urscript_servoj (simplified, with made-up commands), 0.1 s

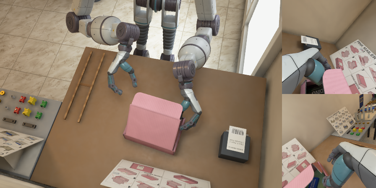R joints 33 24 -53 132 -14 -95 130, 559 23 997, 55 55 -62, 59 -79 -18, 56, tips 21 19 153, 30 95 155, 6 95 154. L joints 9 14 -2 121 -14 -64 114, 658 304 938, 82 -32 -47, -24 -94 24, 0, tips 20 -48 153, 30 -65 154, 5 -70 155. Torso joints 545. Base. Camera 1055 334 2087, -40 -19 -90, -28 96 -8
right: servoj([0.5781, 0.4217, -0.9289, 2.2969, -0.2363, -1.6664, 2.2622])
right: rq_move(136)
right: set_thumb([0.021, 0.019, 0.153])
right: set_index([0.030, 0.095, 0.155])
right: set_middle([0.006, 0.095, 0.154])
left: servoj([0.1485, 0.2374, -0.0312, 2.1098, -0.2451, -1.1133, 1.9972])
left: rq_move(255)
left: set_thumb([0.020, -0.048, 0.153])
left: set_index([0.030, -0.065, 0.154])
left: set_middle([0.005, -0.070, 0.155])
set_torso([0.545])
set_base([0.000, 0.000, 0.0000])

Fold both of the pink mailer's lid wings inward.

right: servoj([0.6405, 0.4695, -0.9006, 2.3152, -0.0535, -1.6368, 2.1356])
right: set_thumb([0.021, 0.020, 0.153])
right: set_index([0.030, 0.096, 0.155])
right: set_middle([0.006, 0.096, 0.154])
left: servoj([0.1514, 0.2400, -0.0318, 2.1048, -0.2318, -1.1218, 1.9923])
left: rq_move(254)
left: set_thumb([0.025, -0.072, 0.143])
left: set_index([0.029, -0.053, 0.149])
left: set_middle([0.006, -0.059, 0.150])
